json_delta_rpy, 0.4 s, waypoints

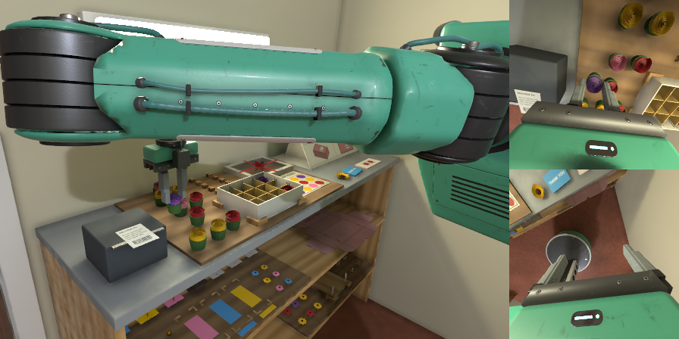R 412 -405 1074, 0 0 -100, 0 -100 0, 110. L 535 416 890, 0 -1 -100, 23 -97 0, 32. Base. Camera -106 654 1195, 77 -55 -33, -57 -82 4

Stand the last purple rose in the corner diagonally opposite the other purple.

{"right": {"position": {"x": 0.0, "y": -0.2, "z": -0.1}, "rotation": {"roll": 0.0, "pitch": -0.1, "yaw": 0.0}}, "left": {"position": {"x": -22.1, "y": -82.3, "z": 23.0}, "rotation": {"roll": -0.1, "pitch": -0.1, "yaw": 0.0}}, "base": {"forward": -0.2, "left": 0.4, "turn_left": 0.0}}
